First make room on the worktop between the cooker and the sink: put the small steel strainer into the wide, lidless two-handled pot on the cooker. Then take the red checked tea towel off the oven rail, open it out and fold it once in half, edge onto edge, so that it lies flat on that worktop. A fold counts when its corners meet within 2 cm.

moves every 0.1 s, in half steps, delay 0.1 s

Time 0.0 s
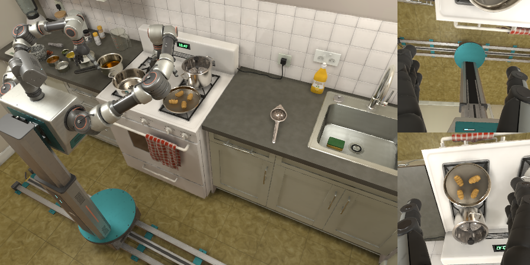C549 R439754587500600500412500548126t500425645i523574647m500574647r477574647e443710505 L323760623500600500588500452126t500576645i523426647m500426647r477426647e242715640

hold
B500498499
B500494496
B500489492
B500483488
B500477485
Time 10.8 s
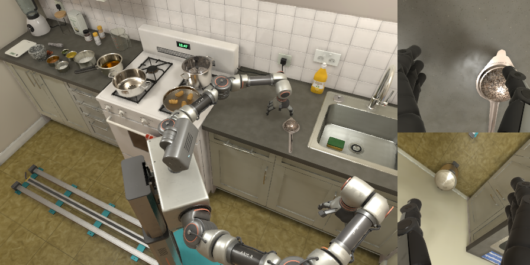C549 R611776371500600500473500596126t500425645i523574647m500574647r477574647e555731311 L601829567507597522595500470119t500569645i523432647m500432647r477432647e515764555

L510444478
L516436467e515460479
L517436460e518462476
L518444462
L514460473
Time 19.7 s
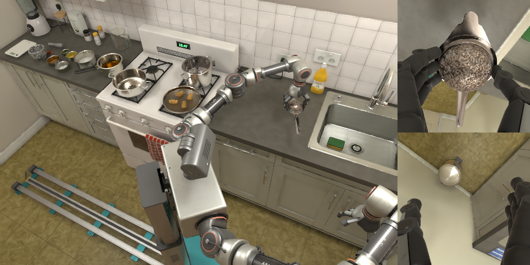C549 R627776362500600500474500597126t500425645i523574647m500574647r477574647e571731302 L614796549501600498600499492076t500549645i523460647m500456647r477458647e532751544

L479462483492458499500
L479468483491458497500
L479472485491460497500
L479474485492460499500
L479476483492460499500e473488517
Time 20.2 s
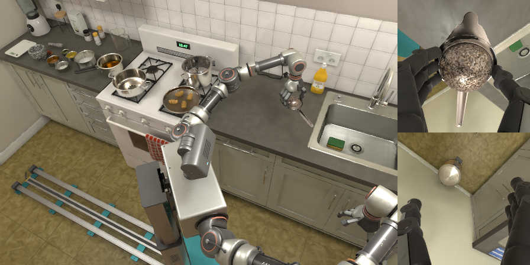C549 R627776362500600500474500597126t500425645i523574647m500574647r477574647e571731302 L609785544505600492595497531076t500549645i523460647m500456647r477458647e525747549

L481480483491460497500
L481484485491462497500
L482486489492466499500
L486490490494476501500
L493494493496484501500
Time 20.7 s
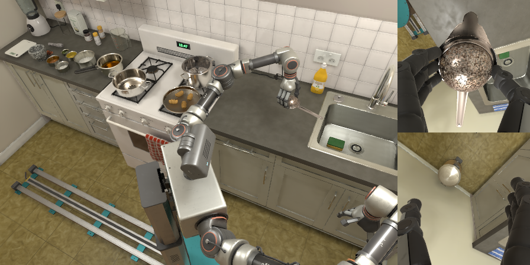C549 R627776362500600500474500597126t500425645i523574647m500574647r477574647e571731302 L603780540511599488578499563076t500549645i523460647m500456647r477458647e517745554

L497496496
hold
hold
hold
B499501502
B495505507
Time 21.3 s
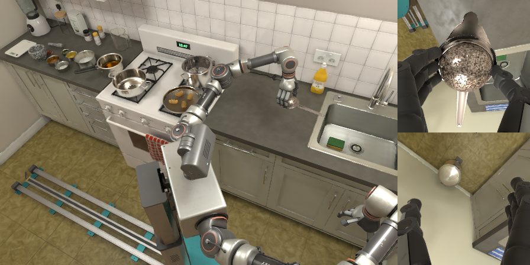C549 R627776362500600500474500597126t500425645i523574647m500574647r477574647e571731302 L602779539512598487573501568076t500549645i523460647m500456647r477458647e516745555

B490510514
L495500505500500498500 B484516522
B478521529
B474526535
L496498501 B471532541
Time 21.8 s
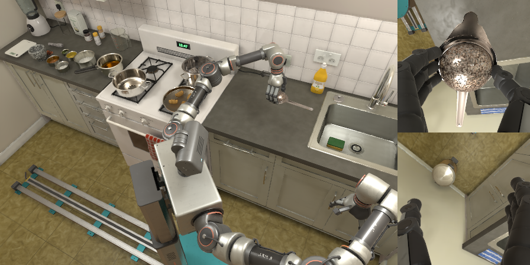C549 R622776376500600500468500595126t500425645i523574647m500574647r477574647e569731314 L586780552513598488568500573076t500549645i523460647m500456647r477458647e498745562

B467538547
L498500502 B465543552
B464548556
B463552560
B464557562
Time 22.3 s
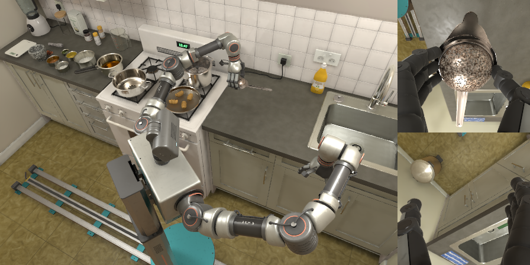C549 R602776421500600500451500587126t500425645i523574647m500574647r477574647e561731349 L534779586515598490554500584076t500549645i523460647m500456647r477458647e446745581

B466560563
B468562563
B472564563
B476564562
B479562560
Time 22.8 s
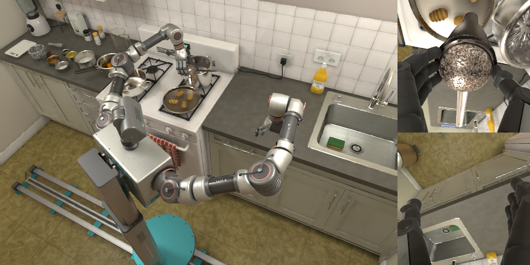C549 R565776479500600500431500573126t500425645i523574647m500574647r477574647e543731400 L460779624517598494532500595076t500549645i523460647m500456647r477458647e376745597

B483559557
B488555553
B491550548
B493544543
B495538537
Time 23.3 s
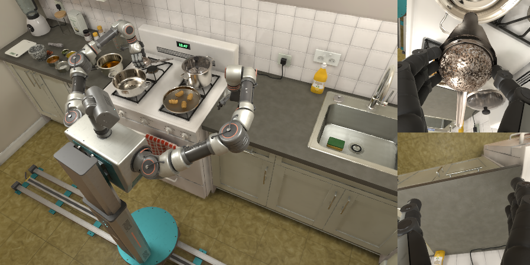C549 R525775529500600500418500557126t500425645i523574647m500574647r477574647e521731447 L392779648518598498512500599076t500549645i523460647m500456647r477458647e316745604

B498532531
B499525524
B499517517
B500509509
hold
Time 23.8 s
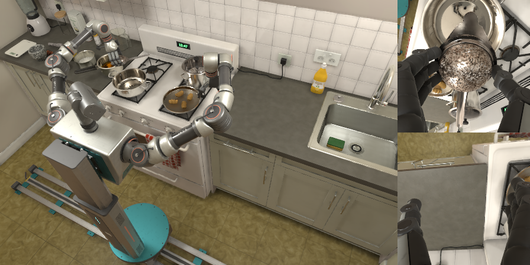C549 R503775553500600500412500547126t500425645i523574647m500574647r477574647e508731471 L357780657518598500501500600076t500549645i523460647m500456647r477458647e286745605

hold
hold
hold
hold
hold
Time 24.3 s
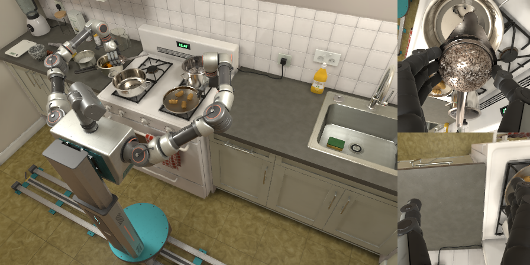C549 R503776553500600500412500547126t500425645i523574647m500574647r477574647e507731472 L357779657518598500500500600076t500549645i523460647m500456647r477458647e285745605

hold
hold
L504514497499500496500
L504536497500500490500
L502560498501500484500
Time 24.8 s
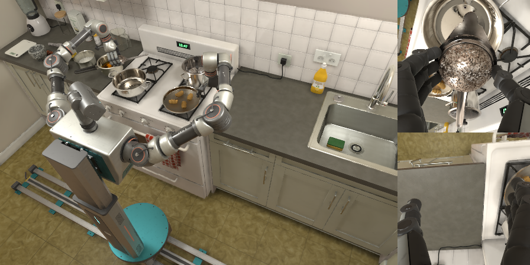C549 R503776553500600500412500547126t500425645i523574647m500574647r477574647e507731472 L357780656519598500500500600076t500549645i523460647m500456647r477458647e285746605

L504578497500502480500
L506592497498502480500
L507600495499500482500
L506602497500500488500
L502596498501500492500
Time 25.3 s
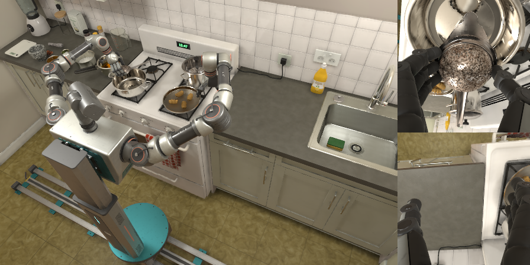C549 R502776554500600500412500547126t500425645i523574647m500574647r477574647e507731472 L358802656535594499501500600076t500549645i523460647m500456647r477458647e274760604

L500578498
L500558500
L500542500
L500534500
L500528500
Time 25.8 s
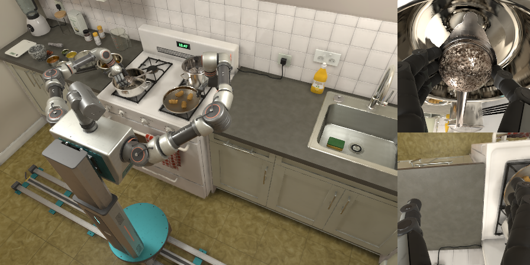C549 R502776554500600500412500547126t500425645i523574647m500574647r477574647e507731472 L359822655538593500501500600076t500549645i523460647m500456647r477458647e272769603

L500524498e498504498
L500512500e500500500
L500502500e500500500
Le500500500
hold
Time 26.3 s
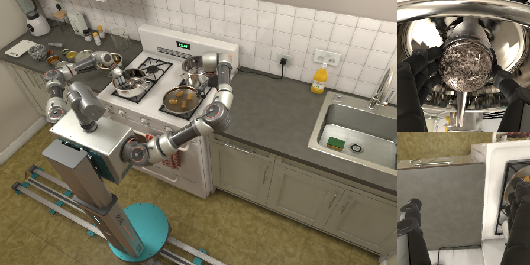C549 R502776554500600500412500547126t500425645i523574647m500574647r477574647e507731472 L359827655538593500501500600076t500549645i523460647m500456647r477458647e272770603

Lt500484500i500510499m500510500r500510499
Lt500495500i500503500m500503500r500503500
Lt500501500i500499500m500499500r500499500
L500500500t500501500i500498500m500498500r500498500
Lt500502500i500498500m500498500r500498500
Lt500503500i500497500m500497500r500497500
Lt500506500i500493500m500494500r500492500
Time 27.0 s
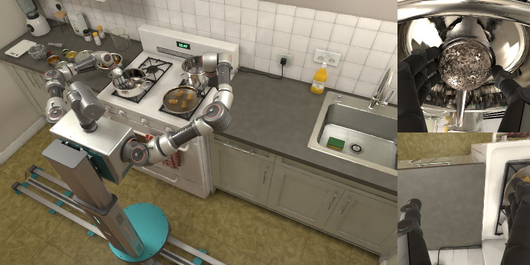C549 R502776553500600500412500547126t500425645i523574647m500574647r477574647e507731472 L359827655538593500501500600079t500551645i523458647m500454647r477457647e272770603

Lt500510500i500485500m500489500r500487500
Lt500507500m500491500
Lt500503500
hold
hold
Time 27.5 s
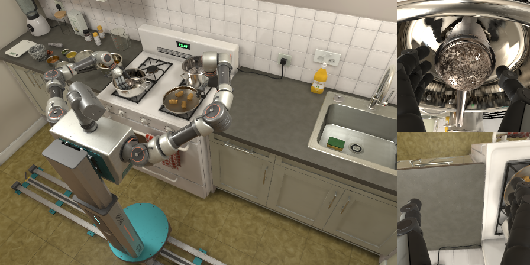C549 R502776553500600500412500547126t500425645i523574647m500574647r477574647e507731472 L359827655538593500501500600097t500558645i523443647m500443647r477444647e272770603

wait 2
L500498500
L500484500
L500468500
L500450500
L500432500
L500414500
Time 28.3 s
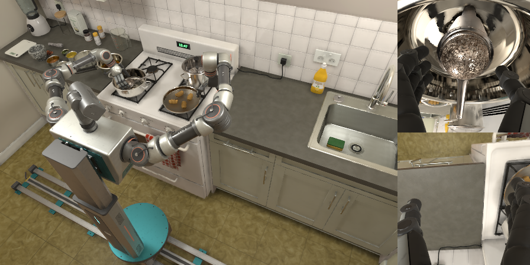C549 R502776554500600500412500547126t500425645i523574647m500574647r477574647e507731472 L359820655538592500501500600097t500558645i523443647m500443647r477444647e272768603

L500404500
L500410500
L500428500e508468501
L500460500e504478499
hold
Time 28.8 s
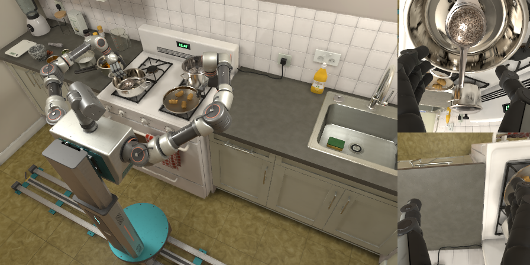C549 R502776553500600500412500547126t500425645i523574647m500574647r477574647e507731472 L359797655538593500501500600097t500558645i523443647m500443647r477444647e273759603

hold
hold
R493506497502492502500t500502500i500498500m500498500r500498500 L498502490502506500500t500496500i500501500m500502500r500502500
R489512494502482502500t500508500i500492500m500492500r500492500 L496504478504512499500t500490500i500507500m500508500r500507500
R482520491505470503500t500512500i500488500m500488500r500488500 L492506467508520501500t500487500i500511500m500511500r500511500
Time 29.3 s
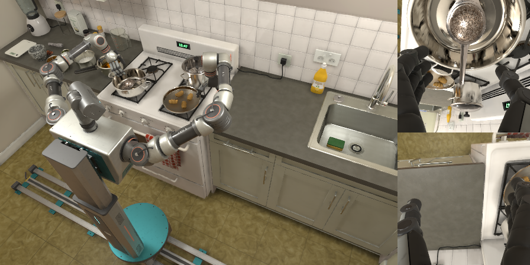C549 R502776553499600501411499545126t500425645i523573647m500573647r477573647e507731471 L358796655538593500503499600097t500558645i523443647m500444647r477444647e273758603

R474528490507460505500t500511500i500489500m500489500r500489500 L488508457510526500500t500490500i500511500m500511500r500511500
R469538487509452505500t500509499i500490499m500490499r500490499 L487512448510530500500i500511500m500511500r500511500
R467542486511448504500t500507499i500489499m500489499r500489499 L486514442512534500500t500496500i500511500m500512500r500511500
R467544484511444504500t500506500i500489500m500489500r500489500 L485518440512538500500t500496500i500511500m500512500r500512500
R467544484511444504500t500506500i500488500m500488500r500488500 L486520442512538500500t500494500i500512500m500512500r500512500
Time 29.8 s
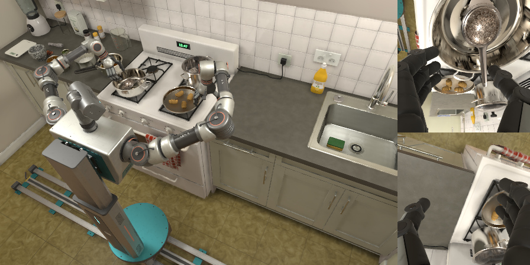C549 R494785551495600507400495507099t500440645i523556647m500556647r477556647e511738465 L355799642538593499527489596069t500546645i523458647m500459647r477459647e264760599

R467548484513446504500t500507500i500487500m500487500r500487500 L488522441512538500500t500492500i500510500m500505500r500505500
R467550484515446503500t500509500i500488500m500488500r500488500 L488524441512538498500t500489500i500506500m500506500r500506500
R466550482516444501500t500509500i500488500m500488500r500488500e507526468 L488528443512538498500t500488500i500504500
R466552482516444499500t500510499i500488500m500488500r500488500e507528470 L488530445514538498500t500498499i500503499r500504499e469508475
R466554482516446499500t500510500i500490500m500490500r500490500e507532470 L488534445513538496500t500493499i500506499m500506499r500506499
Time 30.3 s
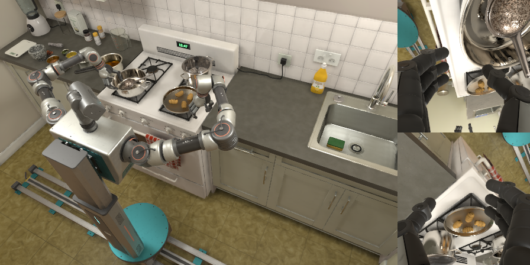C549 R485798546487598515411495455072t500449645i523538647m500538647r477538647e514747457 L352805626538592498559478578047t500535645i523471647m500471647r477470647e255764594

R468558481518448499500t500510500i500495500m500495500r500495500 L488536445513538496500t500496500i500501500m500500499r500501500
R470560481520448497500t500511500i500497500m500496500r500496500 L491542447515538495500t500494499i500502499m500502499r500502499
R472562479520446497500t500512500i500498500m500498500r500498500 L491546447515540495500t500498500i500498500m500498500r500498500
R470566479521446494500t500504500i500499500m500499500r500499500 L491550449515540493500
R470570479523448494500t500505499i500496499m500496499r500496499 L493556450517540493500
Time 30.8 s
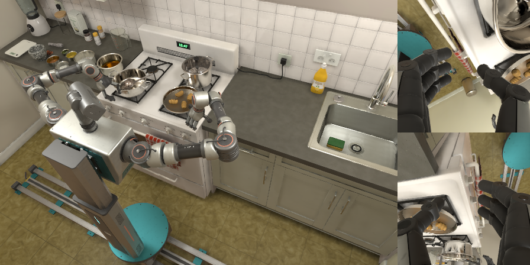C549 R476814541480595523445509417048t500463645i523529647m500529647r477529647e515756449 L349816611541591497581465547038t500529644i523474646m500474646r477474646e246767587

R472574477523450492500t500502500i500499500m500499500r500499500 L494564452519540493500
R475578476523450492500t500503499i500499500m500499500r500499500 L496570454519540491500
R475584474525450492500t500509498i500497499m500497499r500497499 L496580456520540488500
R475592472527450489500t500504500i500501500m500501500r500501500 L499588460522540488500
R477594474528452487500t500504500i500499500m500499500r500499500e496526478 L501594461522540488500
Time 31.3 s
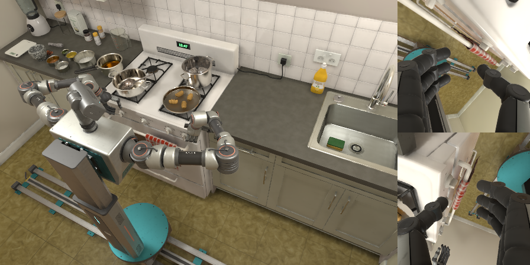C549 R468835535474591533491532406041t500468644i523527646m500526646r477526646e515766441 L348834598547588496588453506039t500530645i523472646m500473646r477472646e240772581

R477594476530454485500t500499501i500502501m500502501r500502501e497520484 L502596463524540486500
R478594478530454485500 L504594467526538485500
R476592480529454483500 L507592468526536487500
R477590484531456480500m500501500r500501500 L509592470528534487500e516530511
R478590488533458480500 L510590474528534485500e523530516
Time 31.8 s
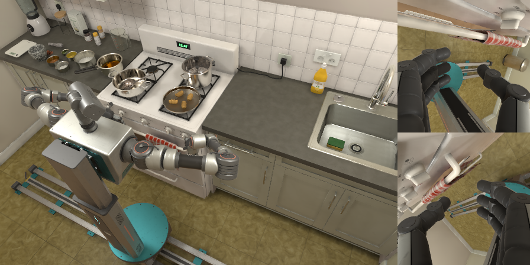C549 R461861529469584545537554424039t500471645i523528647m500527647r477527647e514773438 L349860588557582497576447463039t500530645i523472646m500473646r477472646e240780581

R478588492533458478500e499544527 L512586476528532487500
R477584494532460476500 L514586477528530487500
R475582496532462476500 L517582479528528487500
R474580501534462476500 L517580481530526487500
R474578505534464472500 L519578482530526487500
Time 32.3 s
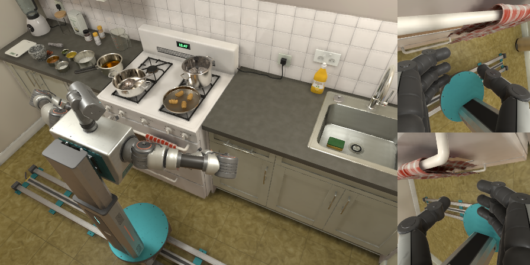C549 R455885527466575557572560465040t500470645i523528647m500528647r477528647e514786446 L353884581567575499552453429039t500530645i523472646m500473646r477472646e248790585

R477578506533466470500 L520576484529524489500
R477576510535468469500 L522576488530522489500
R476578514535468467500 L525578490530520489500
R476582516535470465500 L527582491532518486500
R477588518537474467500e443596498 L529588493532516486500
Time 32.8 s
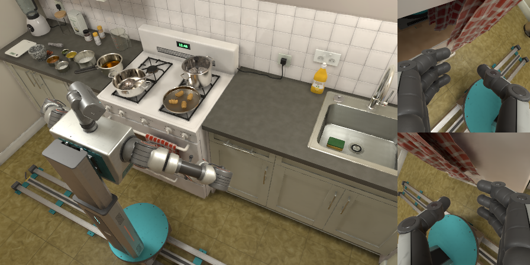C549 R447906529464564568591541510040t500470645i523528647m500528647r477528647e505810443 L360905577576565503529471409039t500530645i523472646m500473646r477472646e256809583

R475598521537478467500e436596519 L532598494534512484500
R481606530539480469500e430594543 L534606496531508482500
R481600530532486476500e430582553 L530600499525504483500
R486584527524494484500e437566556 L527586503520500484500
R492560522515498491500 L519562505512498490500
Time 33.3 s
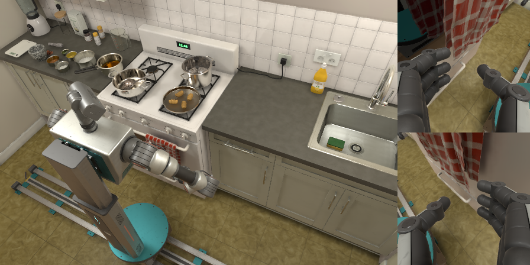C549 R440932536464549579592506539040t500470645i523528647m500528647r477528647e488834451 L369931575586550510515495401039t500530645i523472646m500473646r477472646e270834572

R497536515508500497500 L513540504507496493500
R499518506504500499500 L507520505
hold
hold
R500500502
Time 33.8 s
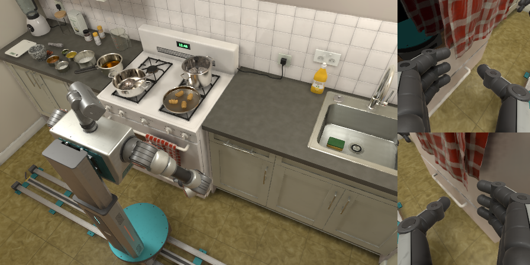C549 R439941539464543583592500540040t500470645i523528647m500528647r477528647e480842459 L372941576589543514516500401039t500530645i523472646m500473646r477472646e280842566

R501500504 L502500502e507498507
R496504513 L511504506e520500511
R488510526e487508531 L524510510e534504510
R479514542e477512545 L543514513e548510508
R475516553 L553516513
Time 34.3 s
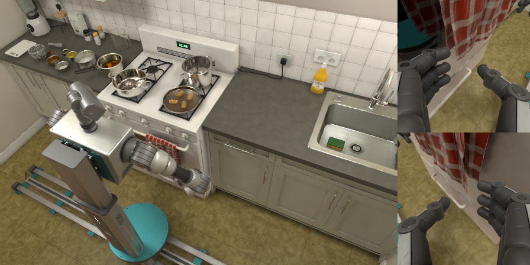C549 R438942542464544583592500540040t500470645i523528647m500528647r477528647e479842462 L374942577589544515516500401039t500530645i523472646m500473646r477472646e284842568

R472512550 L552510509
R477506541 L543506503
R481502528 L533502500
R483500521 L524500500
R492500512 L514500500
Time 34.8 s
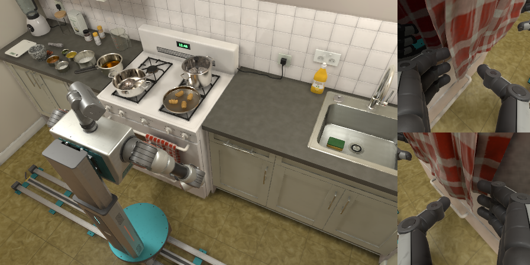C549 R431945554464544582592500540040t500470645i523528647m500528647r477528647e472846472 L387945579589544514516500401039t500530645i523472646m500473646r477472646e296845568

hold
R500500500
hold
hold
hold
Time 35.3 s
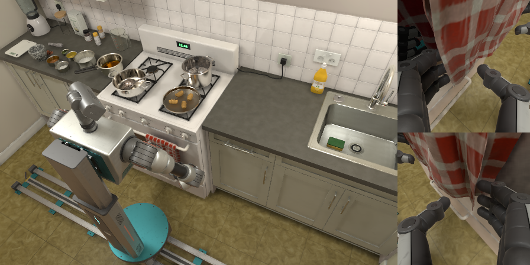C549 R430945555464544583592500540040t500470645i523528647m500528647r477528647e471846473 L388945579589544515516500401039t500530645i523472646m500473646r477472646e297846568

hold
hold
hold
hold
hold
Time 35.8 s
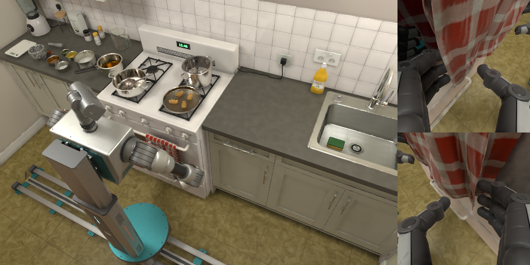C549 R430945555464544582592500540040t500470645i523528647m500528647r477528647e471846473 L388945579589544515516500401039t500530645i523472646m500473646r477472646e297846568

hold
hold
R499500506
R498500513
R498500511
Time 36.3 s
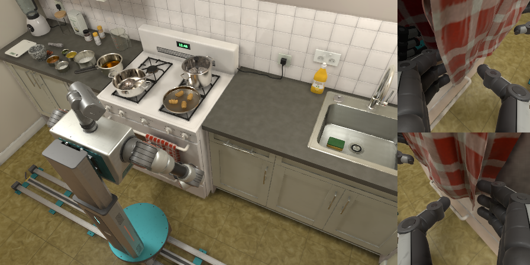C549 R430945556464544583592500540040t500470645i523528647m500528647r477528647e471846473 L388945579589544515516500401039t500530645i523472646m500473646r477472646e297846568

hold
hold
hold
hold
hold
hold
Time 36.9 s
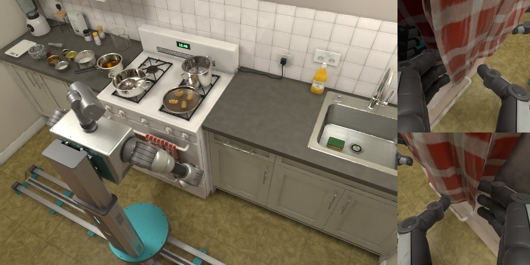C549 R430945557464544582592500540040t500470645i523528647m500528647r477528647e470846474 L388945579589544515516500401039t500530645i523472646m500473646r477472646e297846568

hold
R504500501
R509500503
R511500504
R511500502
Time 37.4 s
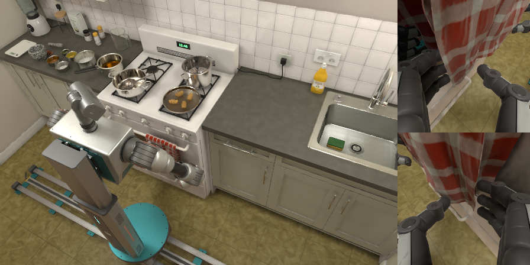C549 R431945557464544582592500540040t500470645i523528647m500528647r477528647e470846474 L388945579589544515516500401039t500530645i523472646m500473646r477472646e297846568

hold
hold
hold
hold
hold
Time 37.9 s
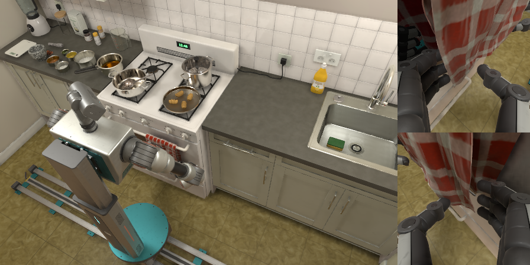C549 R432945558464544582592500540040t500470645i523528647m500528647r477528647e471845475 L388945579589544515516500401039t500530645i523472646m500473646r477472646e297846568

hold
hold
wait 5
R505500491
R509500480
R512500474
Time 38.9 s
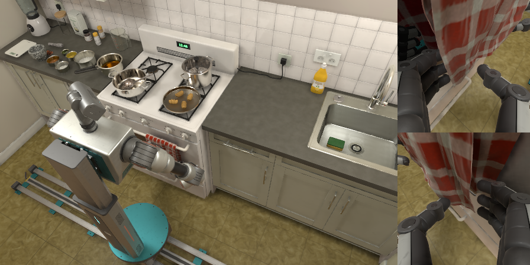C549 R432945557464544582592500540040t500470645i523528647m500528647r477528647e471845474 L388945579589544515516500401039t500530645i523472646m500473646r477472646e297846568

R513500471
R512500474
R510500478
hold
R501500496
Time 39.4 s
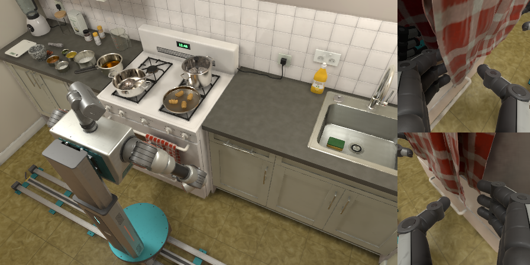C549 R436945550464544583592500540040t500470645i523528647m500528647r477528647e474845469 L388945579589544515516500401039t500530645i523472646m500473646r477472646e297846568

hold
hold
hold
hold
hold
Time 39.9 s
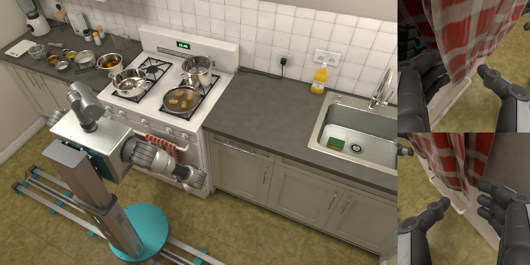C549 R436945549464544582592500540040t500470645i523528647m500528647r477528647e474844469 L388945579589544515516500401039t500530645i523472646m500473646r477472646e297846568

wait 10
R502500510
R502500520
R498500523
R492500524
R490500522
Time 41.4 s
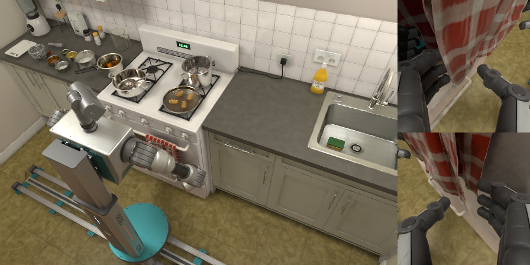C549 R436945553464544582592500540040t500470645i523528647m500528647r477528647e473845471 L388945579589544515516500401039t500530645i523472646m500473646r477472646e297846568

R492500522
R491500520
R491500518
R496500511
R499500504
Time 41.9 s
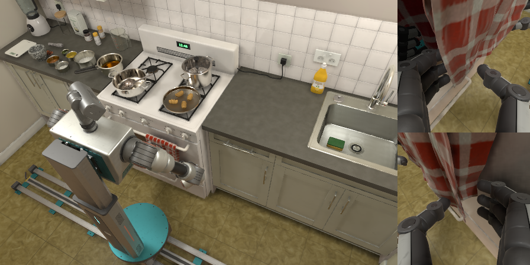C549 R433945558464544582592500540040t500470645i523528647m500528647r477528647e471845476 L388945579589544515516500401039t500530645i523472646m500473646r477472646e297846568

hold
hold
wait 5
R495500495
R490500490
R490500488
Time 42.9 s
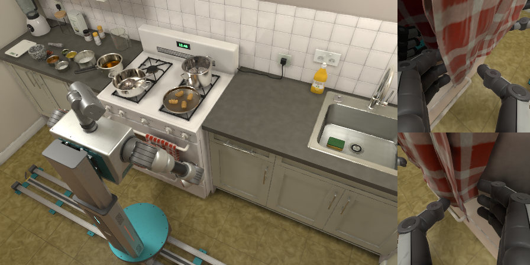C549 R433945559464544582592500540040t500470645i523528647m500528647r477528647e471845476 L388945579589544515516500401039t500530645i523472646m500473646r477472646e297846568

R492500489
R495500495
hold
R500500500
hold
